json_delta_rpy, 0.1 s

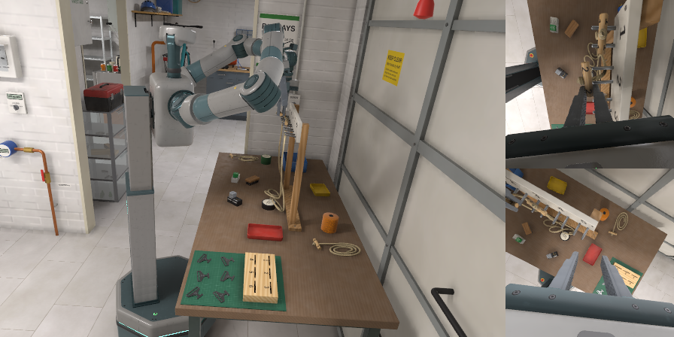R 436 -346 609, 25 0 -97, 0 -100 0, 48. L 561 -97 490, -1 0 -100, 97 -23 -1, 15. Base. Camera -177 -1628 899, 34 86 -39, 94 -34 8

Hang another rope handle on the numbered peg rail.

{"left": {"position": {"x": 3.5, "y": -1.3, "z": -4.6}, "grip": 0.00}}
